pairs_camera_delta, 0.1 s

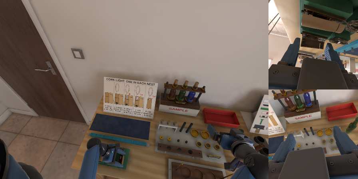R 399 183 600, 15 -20 97, 98 13 -12, 94. L -78 433 818, 61 61 50, 13 -70 70, 62. Base. Camera 946, 0 -68 -73

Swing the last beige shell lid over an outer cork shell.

R: position x=+0 y=+0 z=+0 | L: position x=-3 y=+0 z=-1 rotation rx=+1.0 ry=-0.4 rz=+1.8 grip=+7 | base forward=+0 left=+0 turn_left=+0.0
